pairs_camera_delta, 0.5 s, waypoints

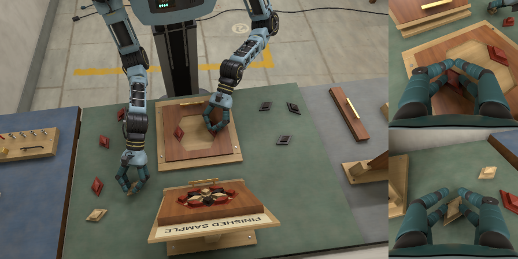R -213 197 817, -10 99 11, -99 -11 11, 14, tips 19 -15 130, 19 16 130, -19 18 131, -19 -18 131. L 70 -9 903, -29 94 17, -92 -33 23, 0, tips 19 9 128, 19 -6 127, -19 -18 131, -19 18 131. Base. Camera 1653, -4 -49 -87

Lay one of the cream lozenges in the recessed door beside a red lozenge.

R: position x=+0 y=-6 z=-11 grip=-14 thumb thumb_x=+0 thumb_y=+6 thumb_z=-2 index index_x=+0 index_y=-9 index_z=-3 middle middle_x=+0 middle_y=-11 middle_z=-4 ring ring_x=+0 ring_y=+12 ring_z=-4 | L: position x=+0 y=+0 z=-1 rotation rx=+0.1 ry=+0.0 rz=+0.0 grip=+29 thumb thumb_x=+0 thumb_y=+12 thumb_z=+2 index index_x=+0 index_y=-16 index_z=+4 middle middle_x=+0 middle_y=-5 middle_z=+0 ring ring_x=+0 ring_y=+5 ring_z=+0 | base forward=+0 left=+0 turn_left=+0.0
